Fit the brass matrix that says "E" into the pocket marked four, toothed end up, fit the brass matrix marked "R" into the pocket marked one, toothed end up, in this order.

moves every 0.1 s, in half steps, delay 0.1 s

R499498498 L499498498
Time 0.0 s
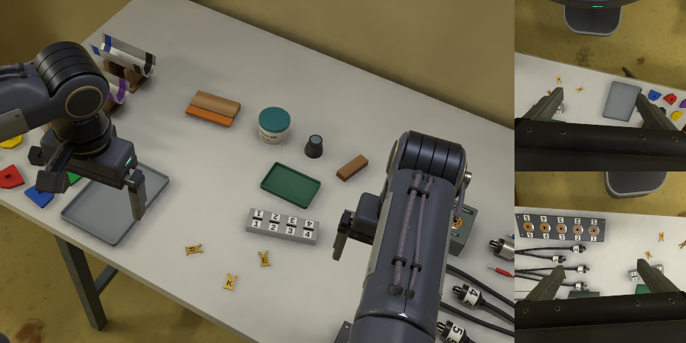C552 R557680352500600500406500535110e532619277 L458673372500600500406500535110e392615329

L504504500500506500500
L513512503502514499500
L530524510504530498500
L547536514505546497500
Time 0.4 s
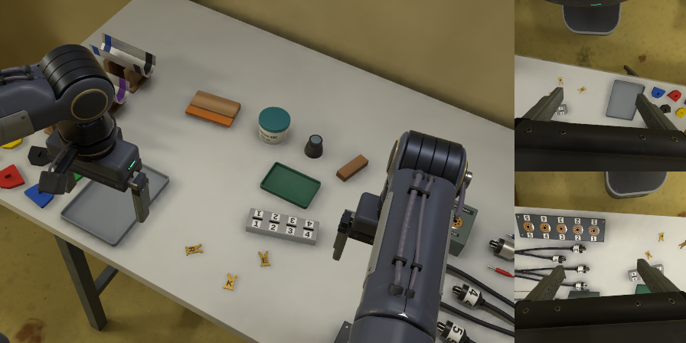C552 R557680352500600500406500535110e532619277 L460675372500600501409500541110e393615330

L566550520504562496500
L577560524506574495500
L582566526506580495500
L584568525505584493500
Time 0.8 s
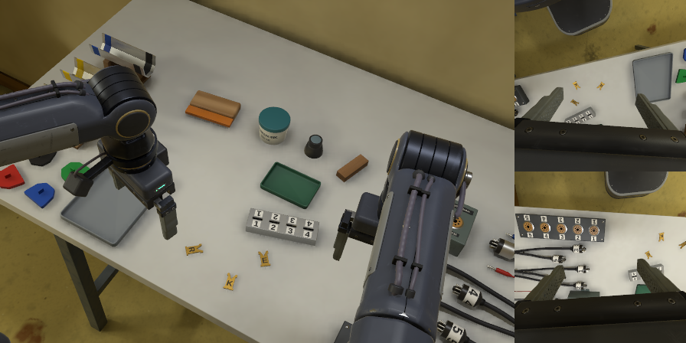C552 R557680352500600500406500535110e532619277 L474686377504600503438500578110e402616336

L582564526504580491500
L582566526504582489497
L580564525502582490500
L577566524500584491484
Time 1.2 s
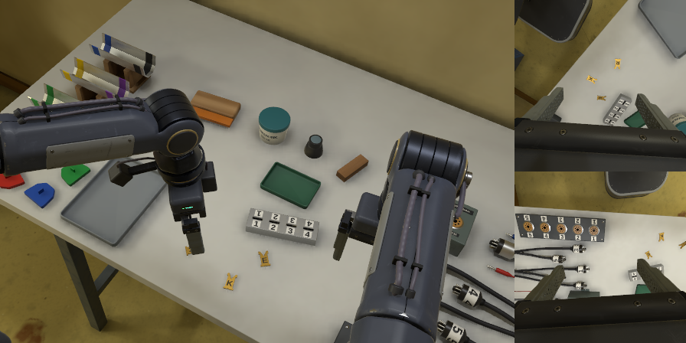C552 R557680352500600500406500535110e532619277 L492700382510599501491500600110e415622347

L572564522499582489500
L564564521497582490462
L556560519497580490500
L550558515496580491468
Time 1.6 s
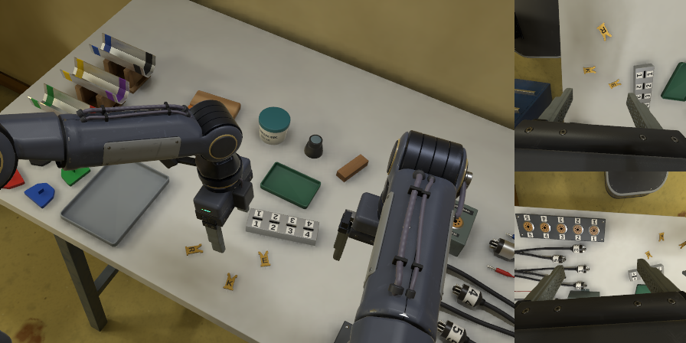C552 R558680352500600500406500535110e532619277 L507713387514599491549501587074e427634361

L546558515496582491500
L544558516495582494478
L538554514496574496500
L533550512496562496496
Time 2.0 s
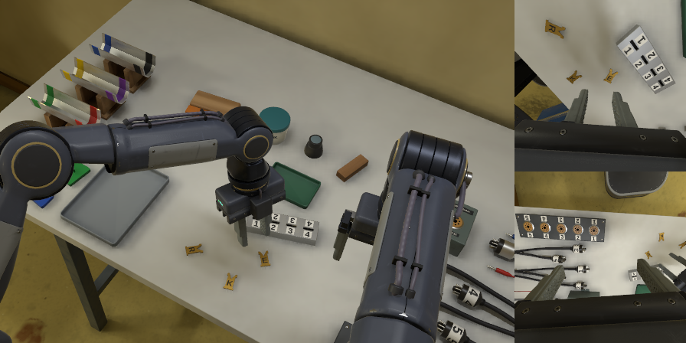C552 R557680352500600500406500535110e532619277 L517726390510597479589501545036e438650372

L522538509496544497500
L512532505497528499500
L505518502499514498500
L500510500
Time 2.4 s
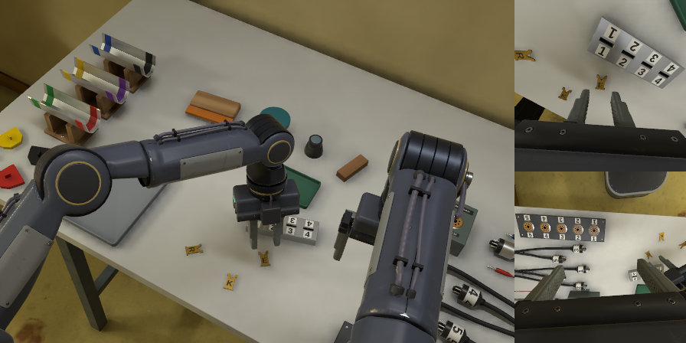C552 R558680352500600500406500535110e532619277 L521734392504597474598500518032e448663374

hold
L497500499
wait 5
L495496498
hold
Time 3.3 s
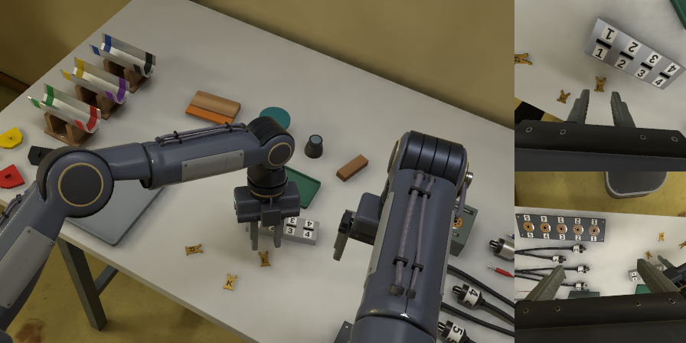C552 R558680351500600500406500535110e532619277 L522735392505597474599500517032e449665374

hold
hold
L499508498
L499520498500500500495
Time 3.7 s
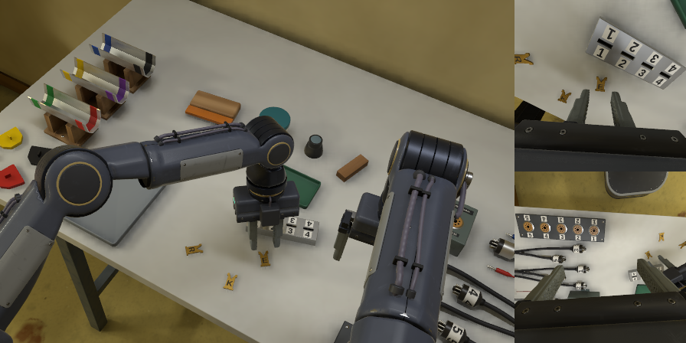C552 R558680352500600500406500535110e532619277 L521735392505597474599500517032e448664374

L497534499500502500500
L498538501
L498532501
L497522499
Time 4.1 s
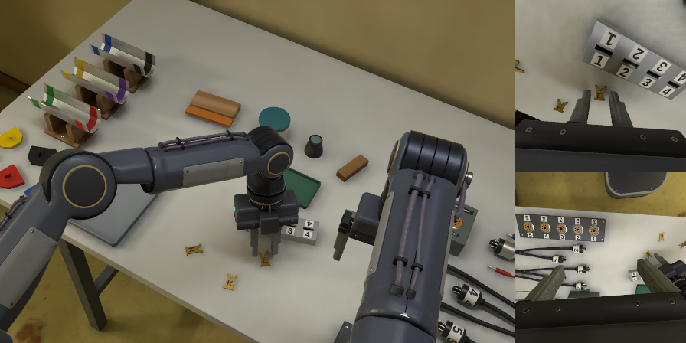C552 R558680352500600500406500535110e532619277 L521742392504596474599500516027e449667375

L497512499
L497506499
hold
L497502499501502502487
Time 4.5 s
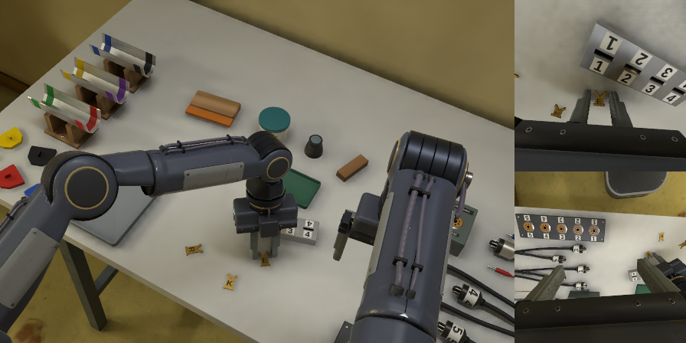C552 R557680351500600500406500535110e532619277 L521744392504597474599500516027e450669375

hold
hold
hold
L495502498500500500500
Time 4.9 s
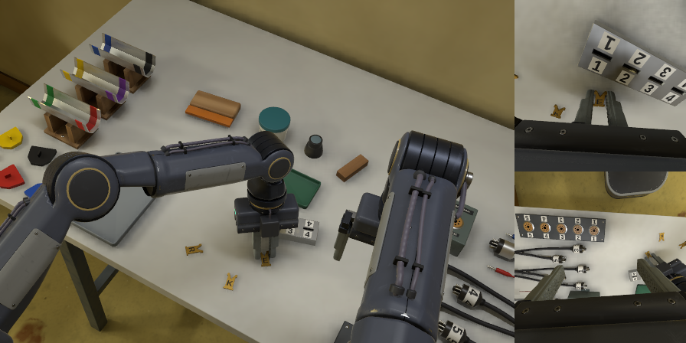C552 R558680351500600500406500535110e532619277 L522744392504597475599500515018e450669375

hold
L496502497500500500495
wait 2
L497496499
L497488499504500500500
L502474499516502501500
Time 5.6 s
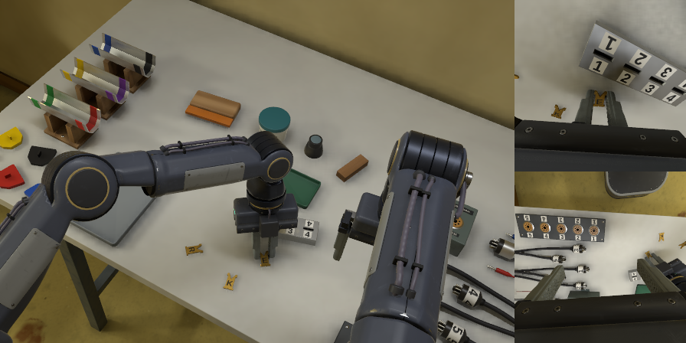C552 R558680352500600500406500535110e532619277 L521744392504597475599500515018e450669375

L504460500529506504500
R496498497 L511452504547510505500
L516452510561512505500
L524460512569514503500
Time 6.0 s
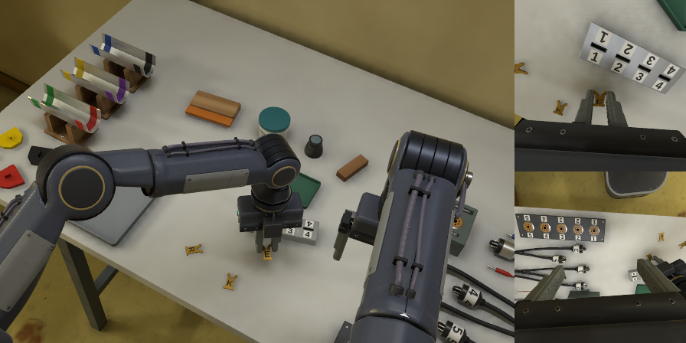C552 R558680351500600500406500535110e532619277 L523737393501600495599500511018e451659370

L530468516573516503500
L535480521574514501500
L540486522576516500500
L541490524575516498500
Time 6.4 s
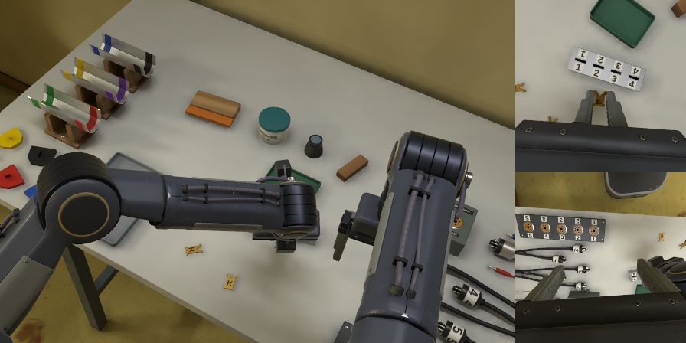C552 R557680351500600500406500535110e532619277 L529731397501590544600498500018e458648354

L538492523576516495500
L536494522572516493500e563532419
L535496521568516493500
L527500518555512493500
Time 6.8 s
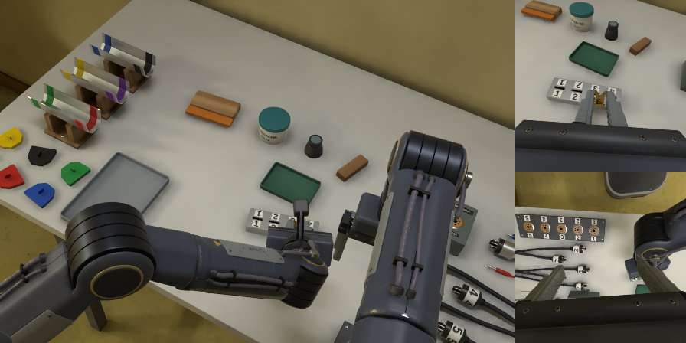C552 R557680351500600500406500535110e532619277 L538729401511555583599499488018e470651336

L519504511541510493500
L510506506524506495500
L504504503513502498500
L498504501
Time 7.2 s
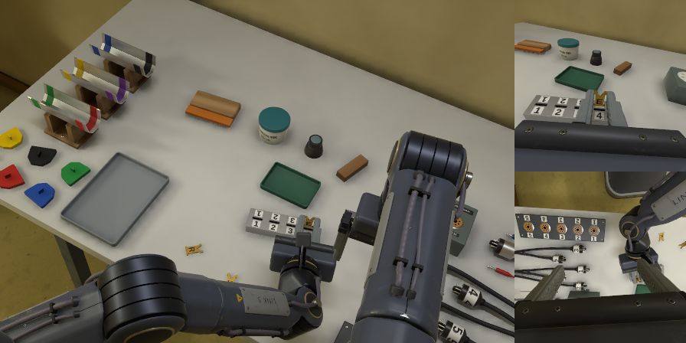C552 R558680351500600500406500535110e532619277 L543730404519527594598499480018e479660327

hold
hold
hold
L497502499
L497506499499502498500
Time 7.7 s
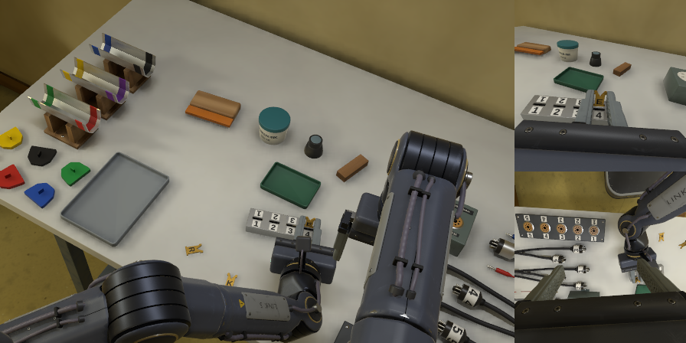C552 R557680351500600500406500535110e532619277 L543731404519525595598499480018e479661327

L500510500
L500510500
L497508499498500501500
L497506499
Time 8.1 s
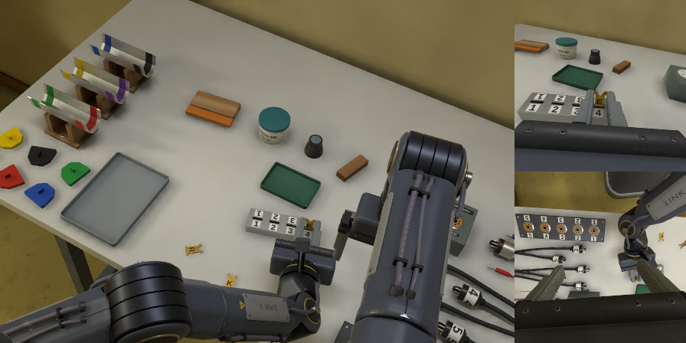C552 R557680351500600500406500535110e532619277 L543733405520526595598499479018e480663327

L497504499
L497504499
hold
hold
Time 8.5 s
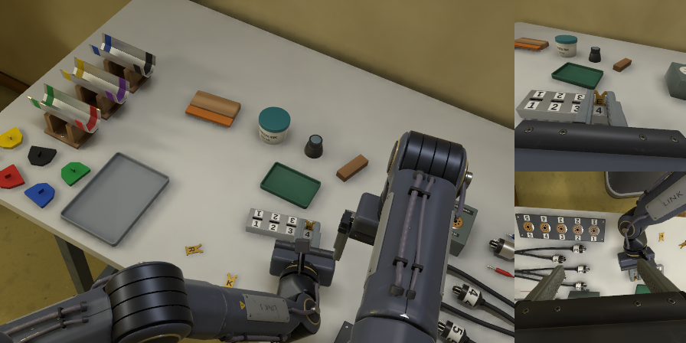C552 R557680351500600500406500535110e532619277 L543734405520526594598499479018e480663327

hold
L497502499
L497506499
L497508499
L497508499
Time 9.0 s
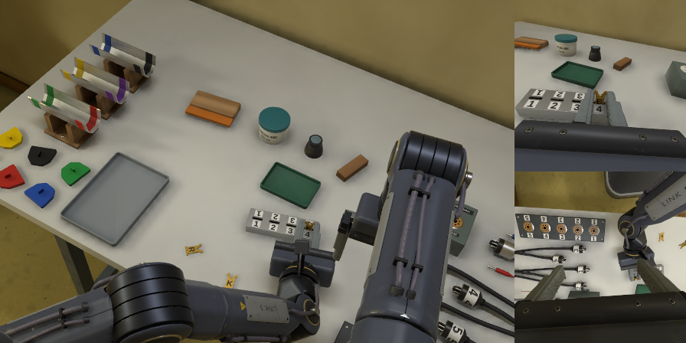C552 R557680351500600500406500535110e532619277 L543735405520526594598499479018e480664327

L497506499
hold
hold
L497500499500500500510
L497500499500500500509
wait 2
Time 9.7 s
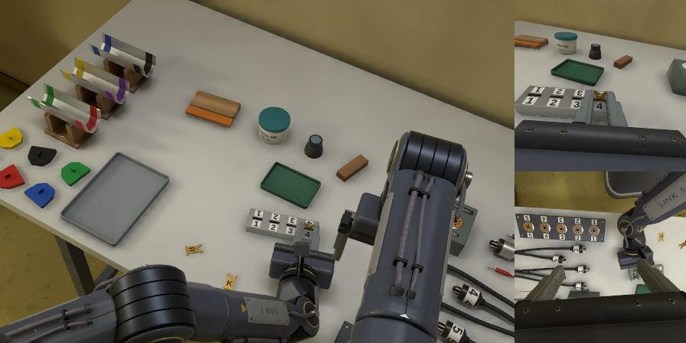C552 R557680351500600500406500535110e532619277 L543737405520526594598499479018e481665327

hold
hold
hold
hold
hold
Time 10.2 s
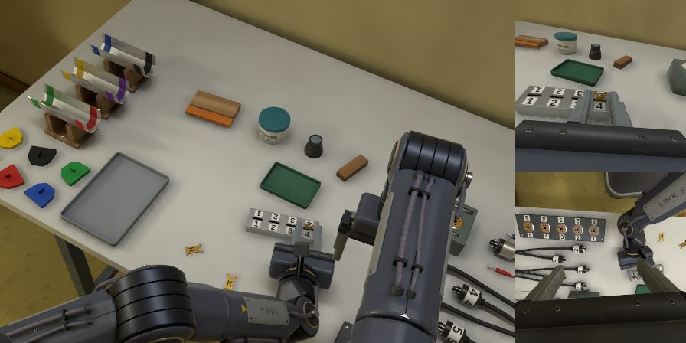C552 R557680351500600500406500535110e532619277 L543737405520526594598499479027e481665327

hold
L496498493
L495492489497502499500
L483482484491506500500
L466472481481514503504
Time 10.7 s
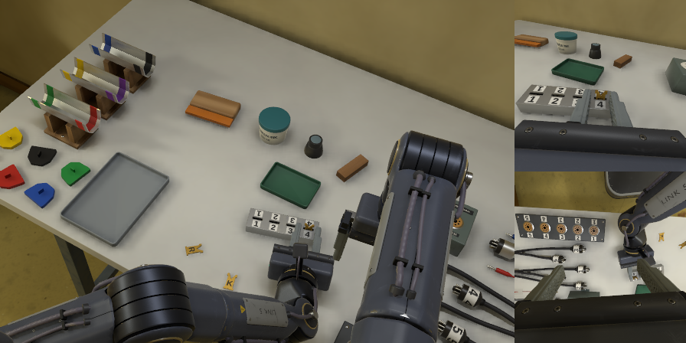C552 R558680351500600500406500535110e532619277 L542736403521527594598499478027e481664327

L445466480469524509500
L428466480458532514500
L419474482452534520500
L423484485453534522500
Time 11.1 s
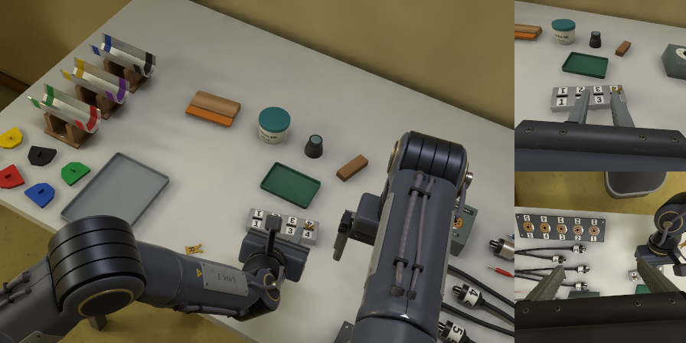C552 R557680351500600500406500535110e532619277 L530730399534550579592499461031e467644330

L429488488457534522500e383438570
L436490489463532521500e384464590
L442494491466528522500e382490604
L443494493468528525500e386512607
